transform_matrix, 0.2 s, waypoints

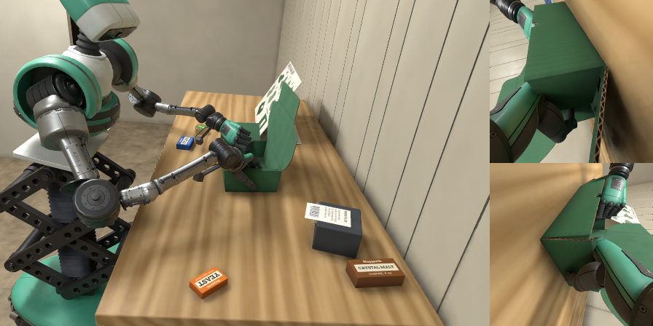R 589 -113 27, 63 7 -77, -11 99 0, 5, tips 16 42 123, 22 63 124, 4 63 124, -12 63 121, -27 64 108. L 594 127 47, 89 7 -44, -13 99 -10, 0, tips 15 -38 105, 19 -52 109, 6 -45 63, -10 -43 56, -22 -42 51. Base. Camera 489 -1100 589, 6 90 -44, 100 -2 9
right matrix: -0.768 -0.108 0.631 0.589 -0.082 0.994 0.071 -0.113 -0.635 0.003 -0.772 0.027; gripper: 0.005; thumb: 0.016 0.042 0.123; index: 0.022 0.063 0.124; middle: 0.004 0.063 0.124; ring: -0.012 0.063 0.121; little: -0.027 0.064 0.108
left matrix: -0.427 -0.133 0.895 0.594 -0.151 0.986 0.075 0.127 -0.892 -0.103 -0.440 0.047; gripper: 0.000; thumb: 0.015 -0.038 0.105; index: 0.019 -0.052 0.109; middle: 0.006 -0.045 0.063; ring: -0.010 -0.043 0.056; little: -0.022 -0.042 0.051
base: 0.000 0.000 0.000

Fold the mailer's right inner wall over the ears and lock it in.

right matrix: -0.732 -0.127 0.669 0.591 -0.093 0.992 0.087 -0.115 -0.675 0.001 -0.738 0.008; gripper: 0.001; thumb: 0.017 0.051 0.119; index: 0.021 0.060 0.123; middle: 0.004 0.061 0.123; little: -0.027 0.065 0.109
left matrix: -0.400 -0.129 0.907 0.596 -0.144 0.987 0.077 0.127 -0.905 -0.100 -0.413 0.041; thumb: 0.017 -0.054 0.094; index: 0.022 -0.037 0.097; ring: -0.010 -0.044 0.056; little: -0.021 -0.041 0.051
